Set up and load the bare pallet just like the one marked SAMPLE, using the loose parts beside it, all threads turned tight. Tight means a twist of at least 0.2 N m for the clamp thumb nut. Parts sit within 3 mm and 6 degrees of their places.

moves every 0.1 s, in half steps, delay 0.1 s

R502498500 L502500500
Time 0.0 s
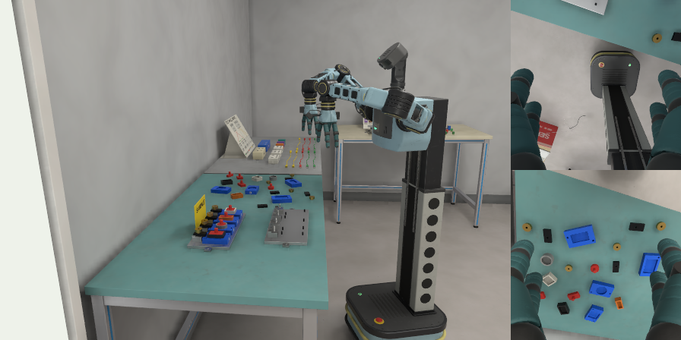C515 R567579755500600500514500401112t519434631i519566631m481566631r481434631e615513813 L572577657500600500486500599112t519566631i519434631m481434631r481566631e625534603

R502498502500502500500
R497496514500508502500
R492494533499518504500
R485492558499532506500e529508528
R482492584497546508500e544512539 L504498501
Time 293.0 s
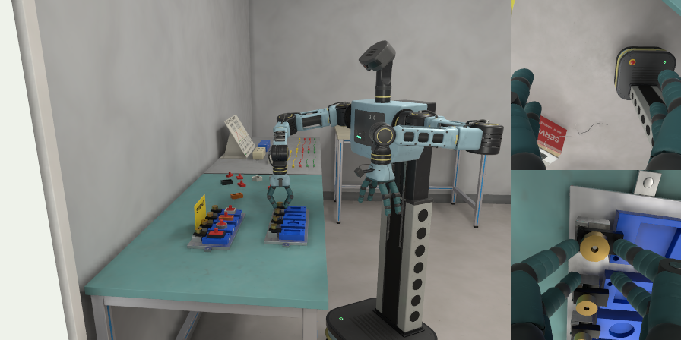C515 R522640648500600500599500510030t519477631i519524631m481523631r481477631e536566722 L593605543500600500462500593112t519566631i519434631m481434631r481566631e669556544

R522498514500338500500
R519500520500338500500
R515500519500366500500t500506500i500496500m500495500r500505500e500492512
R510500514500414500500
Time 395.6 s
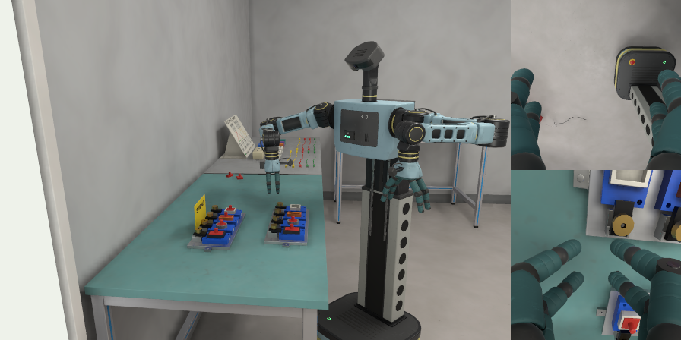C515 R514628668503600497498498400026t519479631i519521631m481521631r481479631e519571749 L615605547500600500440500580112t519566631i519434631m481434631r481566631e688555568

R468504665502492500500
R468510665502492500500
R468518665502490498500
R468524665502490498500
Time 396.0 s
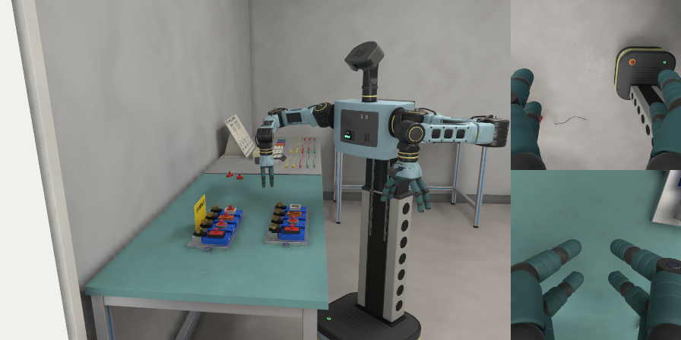C515 R508629694503600498503498400026t519479631i519521631m481521631r481479631e532559769 L615605547500600500440500580112t519566631i519434631m481434631r481566631e688555568

R466528663502490500500e582434564
R466530663502490500500
R466532663502492500500
R468532663502492500500
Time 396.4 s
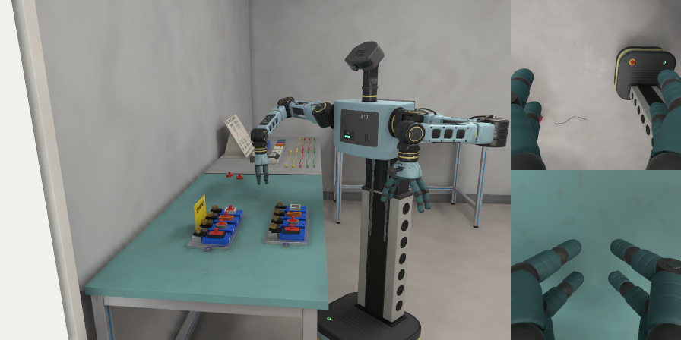C515 R502634720504600498509498400026t519479631i519521631m481521631r481479631e544549778 L615605547500600500440500580112t519566631i519434631m481434631r481566631e688556568

R468532663502492502500
R470530651502490502500
R475528634
R481522602502494500500
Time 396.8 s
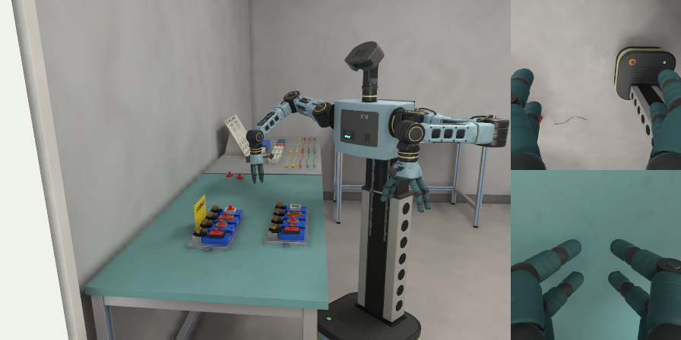C515 R497639745504600499514498401026t519479631i519521631m481521631r481479631e550544781 L615605547500600500440500580112t519566631i519434631m481434631r481566631e688556568

R487516573502496500500
R492510541
hold
hold
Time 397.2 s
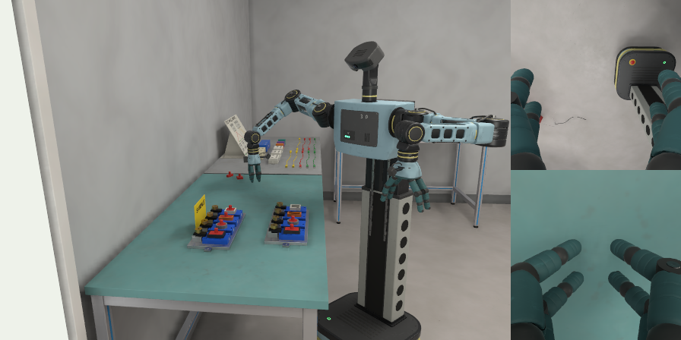C515 R494642756504600499516498401026t519479631i519521631m481521631r481479631e551544781 L615605547500600500440500580112t519566631i519434631m481434631r481566631e688556568

hold
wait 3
R504498499
hold
hold
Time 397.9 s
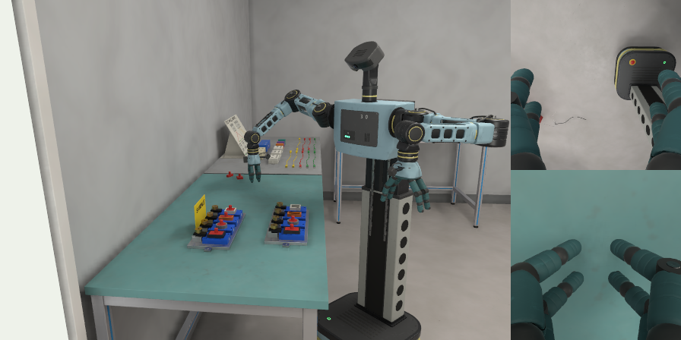C515 R494642757503600499516499401026t519479631i519521631m481521631r481479631e551544781 L615605547500600500440500580112t519566631i519434631m481434631r481566631e688556568

hold
hold
B502496500
B507485500
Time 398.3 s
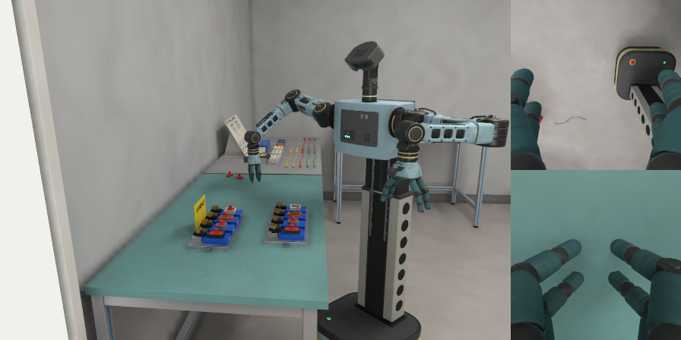C515 R495642756503600499516499401026t519479631i519521631m481521631r481479631e551544781 L615605547500600500440500580112t519566631i519434631m481434631r481566631e688556568

B512471500
B517460500
B518457500
B516463500
